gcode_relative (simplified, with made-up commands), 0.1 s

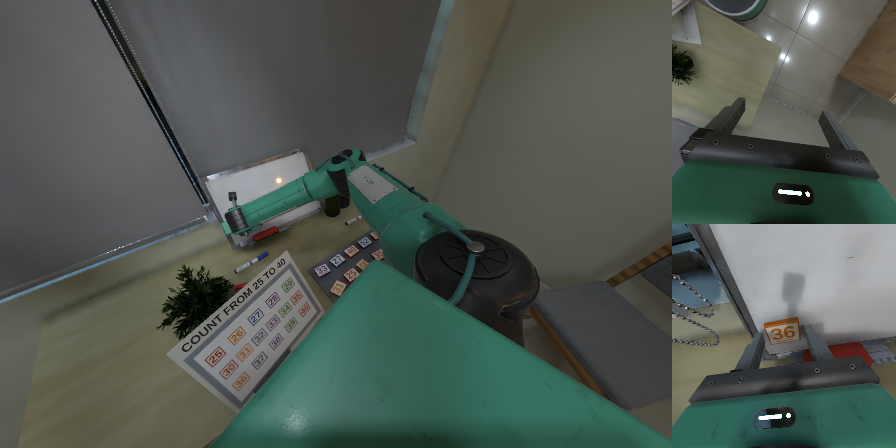R 791 -291 851, 68 -19 -71, -26 -96 1, 60. L 504 498 1303, 0 0 -100, 0 100 0, 110. Base. Head -50 45. Camera 108 -61 1483, 45 -54 -71, -77 -64 0

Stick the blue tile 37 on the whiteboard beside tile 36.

T1 G91 G1 X-12.6 Y-0.7 Z3.2 A0.3 B0.4 C0.3 S59.5
